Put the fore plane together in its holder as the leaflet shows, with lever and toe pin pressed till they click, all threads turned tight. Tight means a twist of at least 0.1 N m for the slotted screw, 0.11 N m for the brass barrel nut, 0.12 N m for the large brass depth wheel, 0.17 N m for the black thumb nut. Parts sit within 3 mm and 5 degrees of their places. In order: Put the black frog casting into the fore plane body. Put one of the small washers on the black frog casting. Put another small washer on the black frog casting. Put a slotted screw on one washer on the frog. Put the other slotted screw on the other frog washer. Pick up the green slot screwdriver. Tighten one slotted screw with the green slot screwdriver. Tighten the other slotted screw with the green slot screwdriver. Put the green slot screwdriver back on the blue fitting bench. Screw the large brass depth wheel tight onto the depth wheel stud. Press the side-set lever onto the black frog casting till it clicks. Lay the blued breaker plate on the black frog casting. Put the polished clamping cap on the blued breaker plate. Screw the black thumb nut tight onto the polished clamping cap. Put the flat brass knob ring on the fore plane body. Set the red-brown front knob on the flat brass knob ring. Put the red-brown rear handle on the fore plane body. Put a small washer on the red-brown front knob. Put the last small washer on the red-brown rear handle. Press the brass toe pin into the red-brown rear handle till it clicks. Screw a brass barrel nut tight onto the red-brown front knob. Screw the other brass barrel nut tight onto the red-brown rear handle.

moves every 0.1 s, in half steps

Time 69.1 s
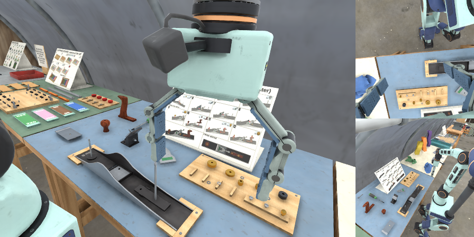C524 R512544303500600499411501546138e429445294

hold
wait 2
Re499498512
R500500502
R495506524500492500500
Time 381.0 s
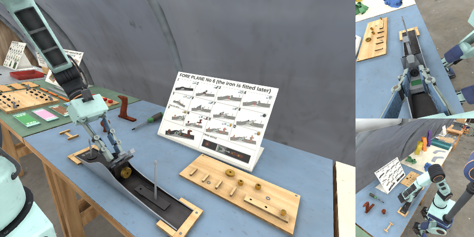C524 R457582373557571458441500419025e407460353

R514492502
R487524523
R468544528e471536543
R469536521e473526527
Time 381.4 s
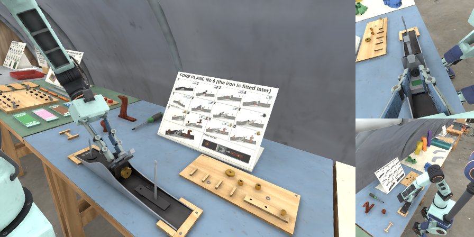C524 R455585375557570457440499420025e405463357

R486510500
R513476477
R534456472
R530466481
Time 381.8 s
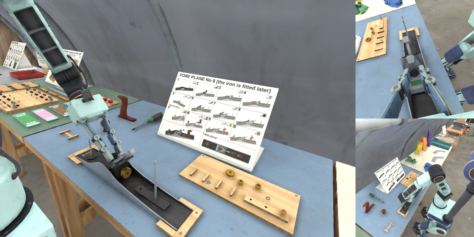C524 R457582373557571459441500419025e407460353

R514492502
R487524523
R466544530
R469536521
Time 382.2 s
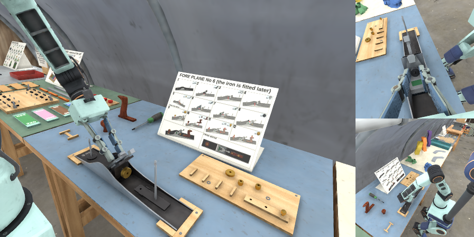C524 R456584375557570457440499420025e405463357

R486510500
R513476477
R534456472
R532468482
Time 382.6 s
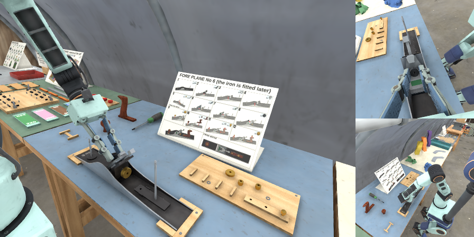C524 R457582373557571458441500419024e407460353

R516492502
R487524525
R464544530
R469536521
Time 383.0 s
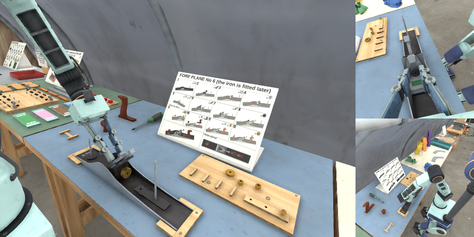C524 R456584374557570457440499420025e405463357

R486510500
R513476477
R534456472
R530466483
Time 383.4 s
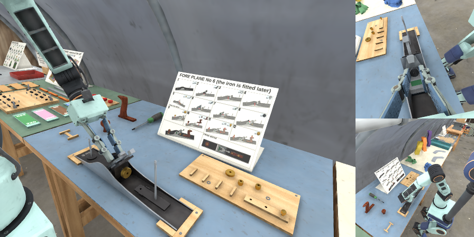C524 R457582373557571459441500419024e407460353

R514490504
R487524525
R468544530e470536545
R472540531
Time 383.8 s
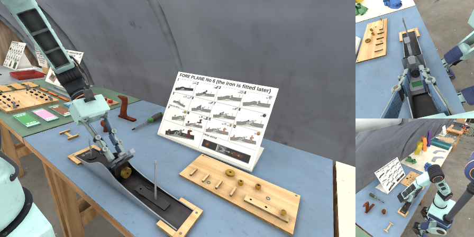C524 R455585375557570457440499420025e405463357

R488518517
hold
hold
R496500498
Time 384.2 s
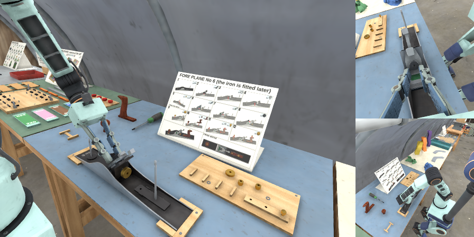C524 R454587377557570457440499420024e404465359

R497496490
R513476475
R530458471500498502500
R520476484489488509500
